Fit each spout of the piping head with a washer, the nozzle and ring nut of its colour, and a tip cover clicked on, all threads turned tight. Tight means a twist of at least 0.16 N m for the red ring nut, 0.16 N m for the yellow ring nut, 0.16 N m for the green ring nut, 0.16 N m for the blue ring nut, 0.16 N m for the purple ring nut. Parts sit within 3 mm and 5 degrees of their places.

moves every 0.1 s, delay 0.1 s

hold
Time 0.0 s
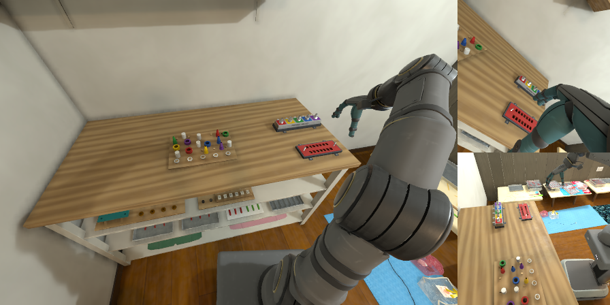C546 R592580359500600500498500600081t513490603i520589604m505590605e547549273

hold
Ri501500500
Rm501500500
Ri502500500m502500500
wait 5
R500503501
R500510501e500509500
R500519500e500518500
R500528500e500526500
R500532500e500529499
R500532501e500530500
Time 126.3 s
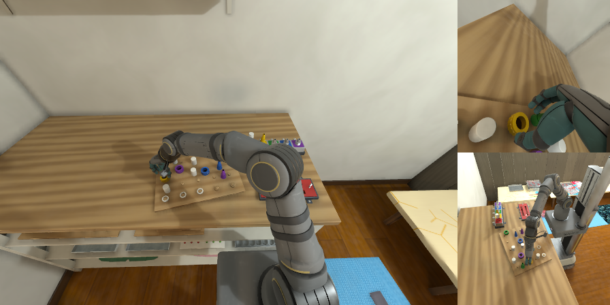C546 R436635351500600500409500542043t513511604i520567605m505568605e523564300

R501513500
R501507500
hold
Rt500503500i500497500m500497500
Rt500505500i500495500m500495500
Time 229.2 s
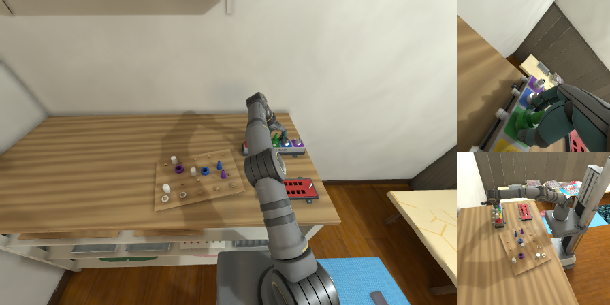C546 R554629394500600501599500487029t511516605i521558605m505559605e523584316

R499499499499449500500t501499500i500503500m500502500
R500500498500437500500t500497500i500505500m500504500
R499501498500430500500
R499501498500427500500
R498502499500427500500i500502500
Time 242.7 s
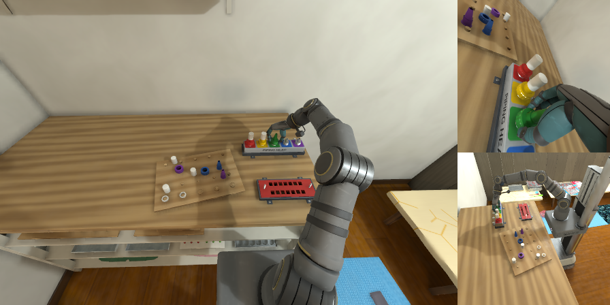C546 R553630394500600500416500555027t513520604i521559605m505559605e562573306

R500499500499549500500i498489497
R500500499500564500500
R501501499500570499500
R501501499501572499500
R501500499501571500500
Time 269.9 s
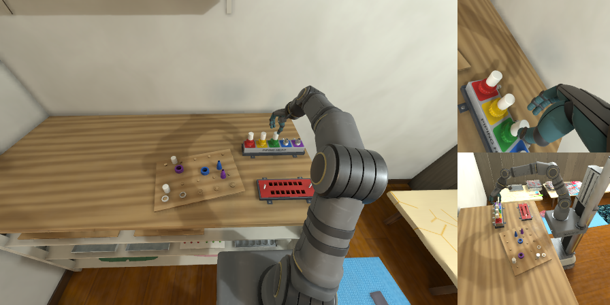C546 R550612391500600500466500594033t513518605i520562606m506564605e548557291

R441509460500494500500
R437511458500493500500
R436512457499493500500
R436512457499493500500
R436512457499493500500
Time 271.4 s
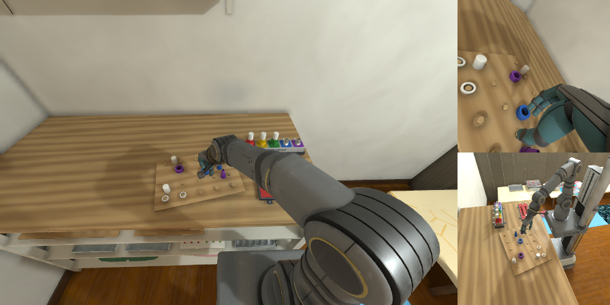C546 R479624345500600500443500582032t513517605i520561605m506562605e534548263

R450509467500494500500
R461507475500496501500
R471505481500497501500
R482503489
R491501494
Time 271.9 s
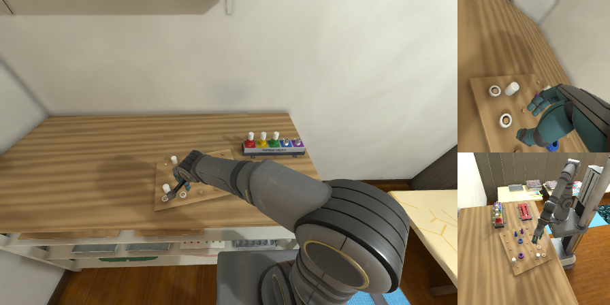C546 R460627333501600500437500578032t513517605i520561605m506562605e532548266

R497500498
hold
hold
hold
R501509501
R501518501
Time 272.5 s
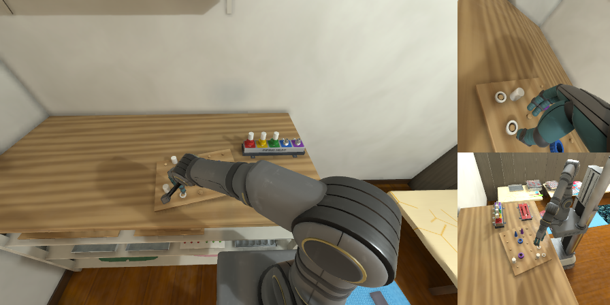C546 R458627331500600500436500577032t513517605i520561605m506562605e532549267

R501527501
R501531501
R501528501
R500522500499499500500
R500514500
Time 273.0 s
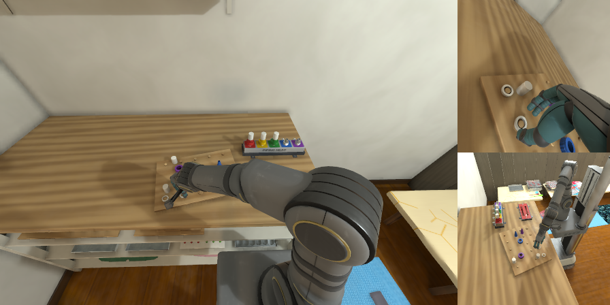C546 R458636331500600500436500577032t513517605i520561605m506562605e531550272

hold
hold
R501500500t500503500i500498500m500497500
Rt500506500i500496500m500495500
Rm500495500
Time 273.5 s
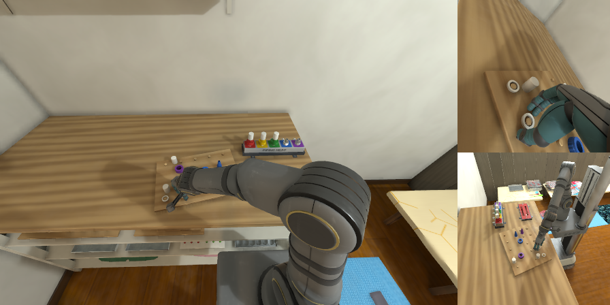C546 R457640331500600500436501577031t513517605i520561605m506561605e530550274

Rt500505500i500496500m500495500
Rt500505500i500496500m500495500
Ri500496500m500494500
Rt500499499i500496500m500500499
Rt500499499i500496500m500500499
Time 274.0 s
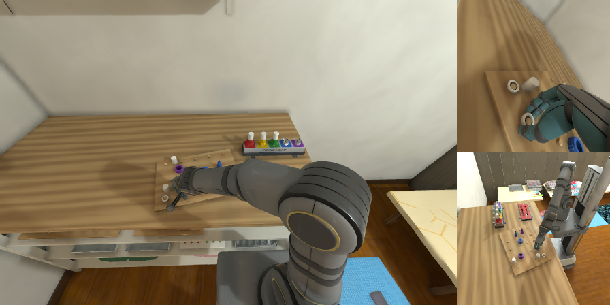C546 R457640331500600500436500577019t513523605i520555605m506555606e530550274

Ri500495500
Rt500506499i500500499m500497499
Rt501511498i499499499m499495499
Rt501508499i499501500
Rt500507499i499498500
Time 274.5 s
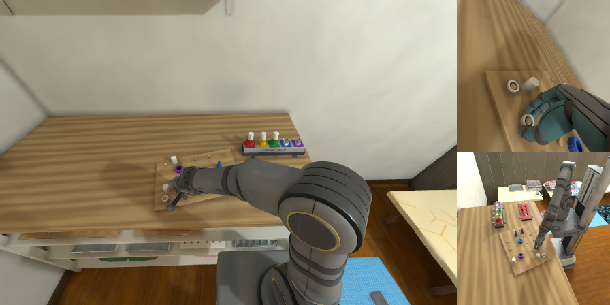C546 R457640331500600500436500577018t513523604i520553605m506555605e530550274

Ri499497499m500495498
Rt500507498
Rt500508498i500497499
hold
hold
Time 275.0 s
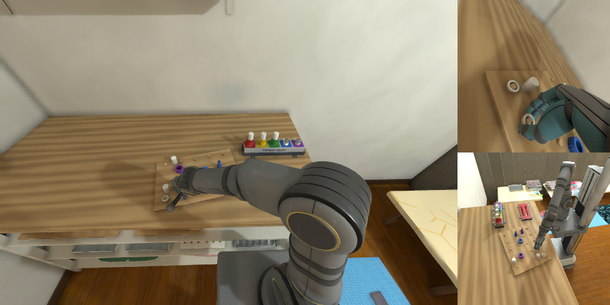C546 R457640331500600500436500577018t513524604i519553605m505554605e530550274

hold
hold
R502499501
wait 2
R501500501
hold
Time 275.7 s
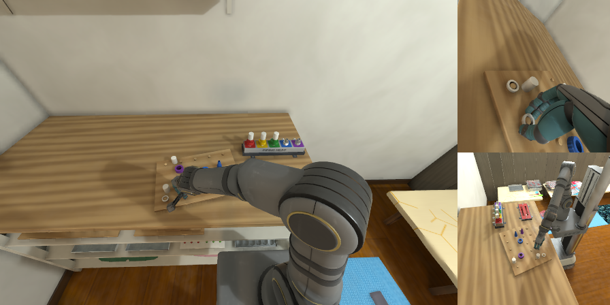C546 R458640331500600500436501577017t513524604i520553605m505554605e530550274

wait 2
R501491501
R503483502
R512474507500501500500t499508498
R523472513500502500500
R539473523500503500500
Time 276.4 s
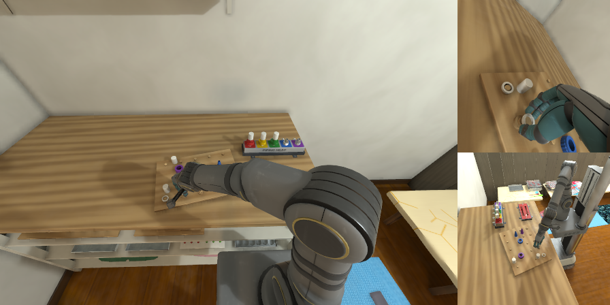C546 R459635332500600500436500577017t513524604i520553605m505554605e531549272

R553477530500504500500
R562481536500504501500
R566484538501505501500
R567485539501505500500m500494498
R568486539501505500500t500510498i499496499
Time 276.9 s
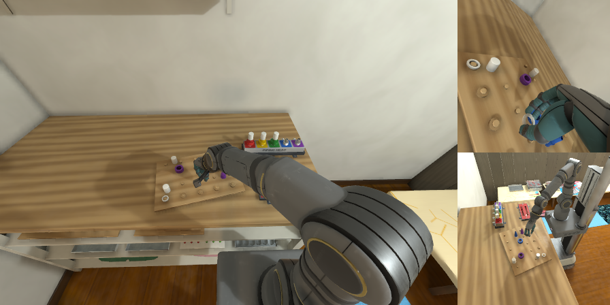C546 R479627344500600500440500580017t512524604i520553605m505555605e534548264

R568486539500505500500t500511497m500493498
R568487539500505500500
R568486539500505500500
R568487539500505499500
R569487540501505499500
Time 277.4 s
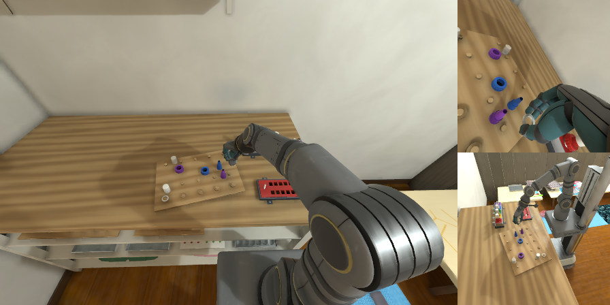C546 R505622359499600500446500584017t512524604i520553605m505555606e536548266

R569487540501505499500
R569487540501505500500
R568487539500505500500
R568487539500505500500
R568487539500505500500
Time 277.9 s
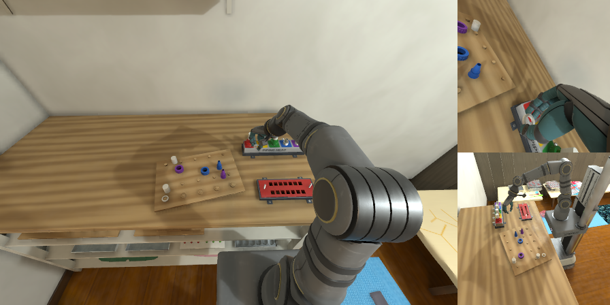C546 R531617374500600501451499587017t512524604i520553605m505555606e541550275

R568487539501505500500
R568488539501506500500
R566494538501505499500m500492497
R563502536501505499500
R548516527500505499500
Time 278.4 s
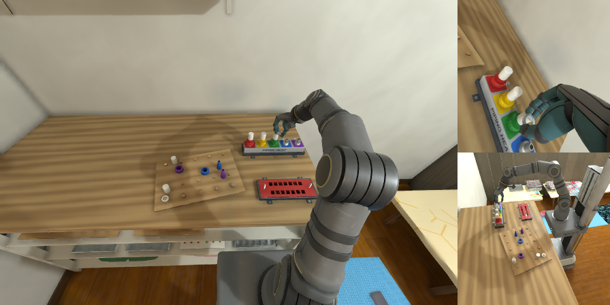C546 R556613388500600501457499590017t512524604i520553605m506555606e549556289

R532528518
R516531509501503500500
R507527504501502500500t501508498i500497499m499493497
R502517501t501507498i500498499
hold
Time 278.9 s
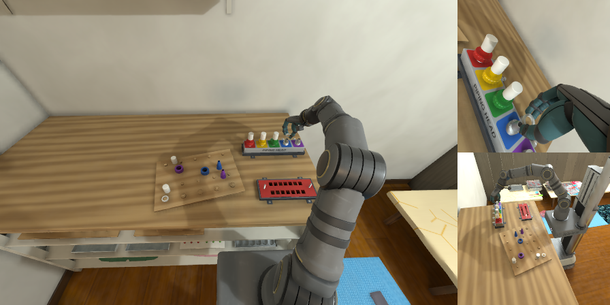C546 R567622394500600501461499592017t513524604i520553605m506554605e555562297

R500503500m500494498
Rt499508498
hold
hold
hold
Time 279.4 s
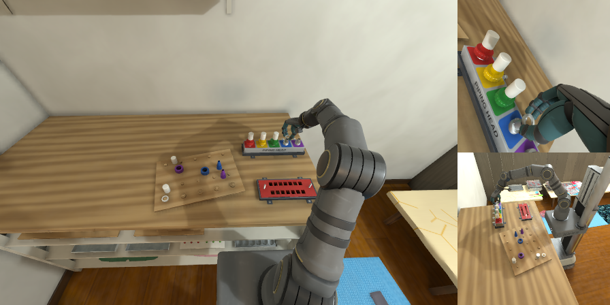C546 R567623394500600501462499592017t513524604i520553604m506554605e555562297

R500500500
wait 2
R499501500
R499504500
R499506500501500500500
R500507500
R500507500
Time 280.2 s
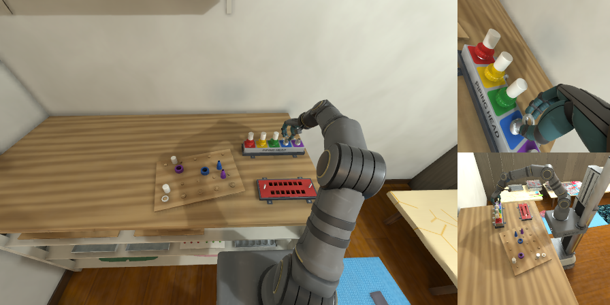C546 R566625394500600502462499592017t513524604i520553604m506554605e555562297

R501507500
R500508500
R500508500
R500508499
R500507500t501507498i500499500
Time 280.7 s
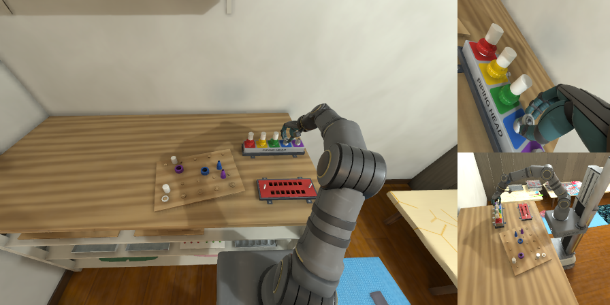C546 R566627394500600502462498592017t513524604i520553604m506554605e555563298

R500507500
R500507500
R500507500
R500506500
hold
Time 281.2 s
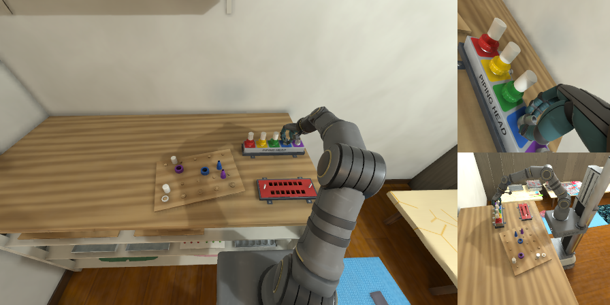C546 R567630394500600502462498592017t513524604i520553605m506554605e556563298

hold
R500500500t500509498i499497499m499493497
hold
hold
hold
hold
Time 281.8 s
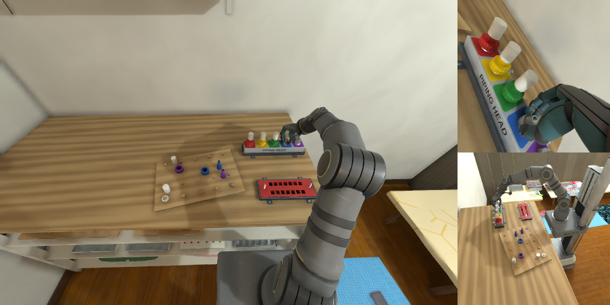C546 R566630394500600502462498592017t513524604i520553605m505554605e556563298

hold
Rt500507499i500498500m500495498
Rt500502500i500499500m500498500
Rt500499500i500501500m500501500
Rt500499500i500502500m500501500
Rt500498500i500502500m500502500
Rt500498500i500503500m500502500
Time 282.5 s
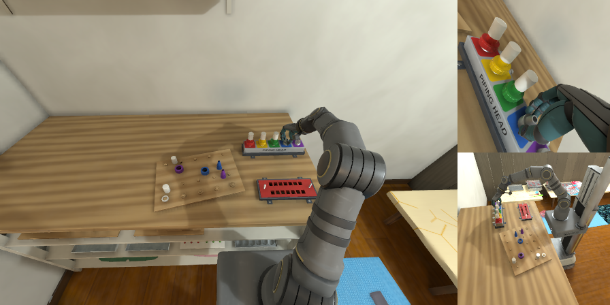C546 R566630394500600502462498592020t513522605i520554605m505555605e556563298

Rt500496500i500504500m500504500
Rt500497500i500503500
Ri500503500m500503500
hold
R500498500i500502500
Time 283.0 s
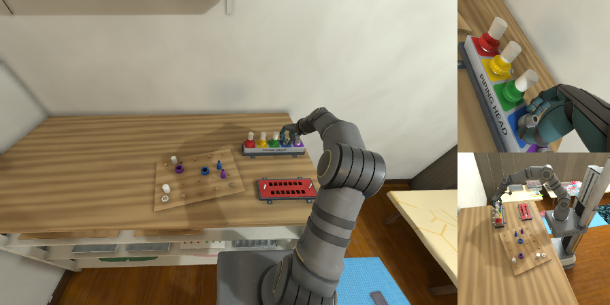C546 R566631394500600502462498592028t513519605i520559605m505560605e556563298

R500492500
R500483500
R501470500
R499459499
R490451495
R477450491500498500500
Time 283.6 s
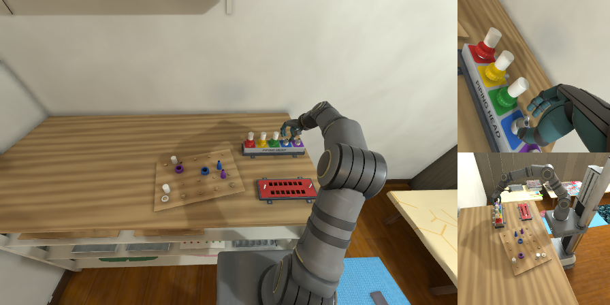C546 R566624394500600502462498592029t513518605i520560605m505560605e555562297

R459463484500496500500
R445481479500494500500
R437499475499493500500
R433510474499493500500
R432514474499492500500
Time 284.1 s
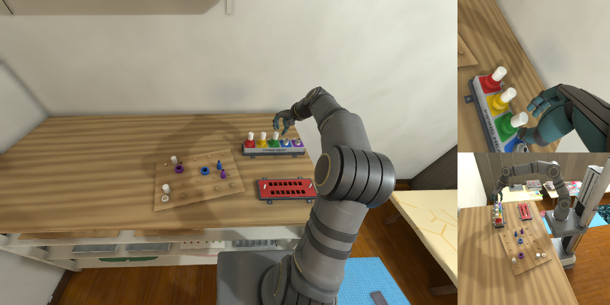C546 R552611388500600503457498590029t513518605i520560605m505560605e548556289

R432516474499492500500
R432517473499492500500
R432517473499493500500
R432517473499493500500
R433517474499492500500
